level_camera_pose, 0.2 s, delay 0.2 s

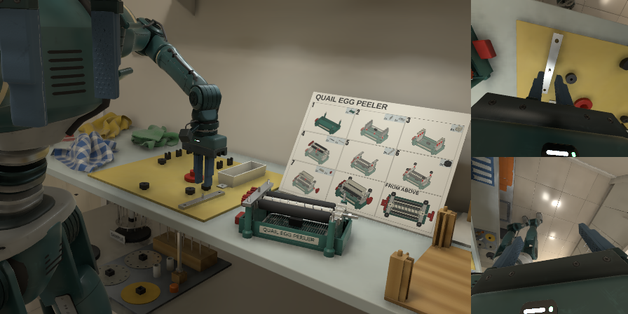R -123 61 358, 0 100 0, -16 0 -99, 110. L -65 389 1096, 0 100 1, -76 0 65, 22. Base. Camera 1304, 1 28 96, 100 -4 0
R469515340500600500484500401110 L484597524500600501424500565022 B500500500

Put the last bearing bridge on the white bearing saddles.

L483605524500600501424499565022
